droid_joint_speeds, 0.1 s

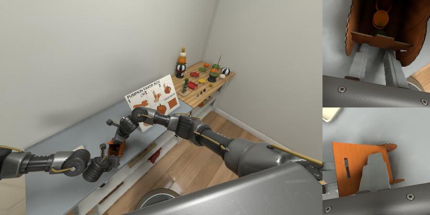R joints 52 -4 -67 75 -58 -33 -119, 497 186 107, 15 59 -80, 97 -24 1, 0. L joints 65 40 -119 121 -24 -63 -56, 423 201 23, 51 -12 -85, -23 -97 0, 25. Torso joints 803. Base. Camera 127 -19 719, 67 -16 -72, -23 -97 0

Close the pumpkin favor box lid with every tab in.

[0.14, 0.00, 0.08, -0.04, -0.14, 0.08, 0.07, 1.00, 0.00, -0.01, 0.01, 0.00, -0.04, -0.01, 0.03, 0.77, 0.000, 0.000, 0.000, 0.00]
